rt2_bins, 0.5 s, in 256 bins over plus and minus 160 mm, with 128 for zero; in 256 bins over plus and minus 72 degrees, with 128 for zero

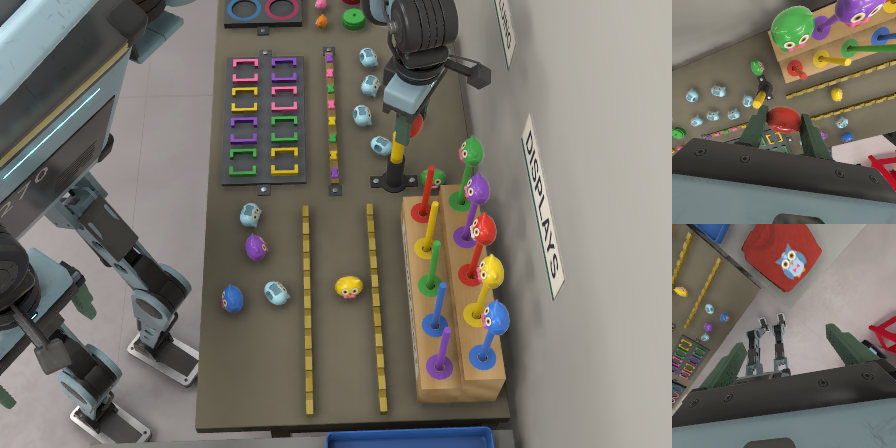R 370 -224 398, 0 0 -100, 0 -100 0, 110. L 480 362 246, 0 0 -100, 7 -100 0, 43. Camera 810 -339 1206, -29 44 -85, 83 56 0

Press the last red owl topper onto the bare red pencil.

0 128 128 128 128 128 128 0 161 118 147 128 128 179 162
